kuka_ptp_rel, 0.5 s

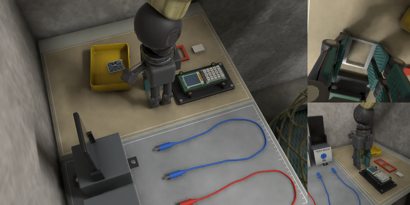R joints 113 -11 17 90 -26 -25 23, 743 34 18, 0 0 -100, 30 -95 0, 41. Torso joints 716. Base. Camera 747 419 656, 1 -49 -87, -100 0 -1

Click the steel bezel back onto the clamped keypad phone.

PTP_REL {A1 6.49, A2 1.03, A3 1.33, A4 8.05, A5 -0.85, A6 1.44, A7 1.95}
GRIP(32.1)
